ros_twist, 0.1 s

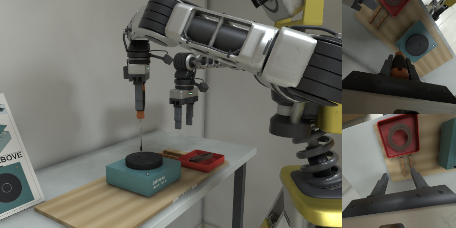R 308 -295 134, 0 -1 -100, 45 89 0, 60. L 427 -153 220, 0 0 -100, -10 100 0, 33. Base. Camera 220 721 368, 13 -97 -19, -99 -13 0

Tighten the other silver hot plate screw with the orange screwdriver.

right_twist: {linear: {x: 0.000, y: 0.000, z: 0.000}, angular: {x: 0.00, y: 0.00, z: 0.00}}
right_gripper: {position: 0.060}
left_twist: {linear: {x: -0.007, y: 0.008, z: 0.007}, angular: {x: 0.01, y: 0.00, z: 2.18}}
left_gripper: {position: 0.023}
cmd_vel: {linear: {x: 0.000, y: 0.000}, angular: {z: 0.00}}
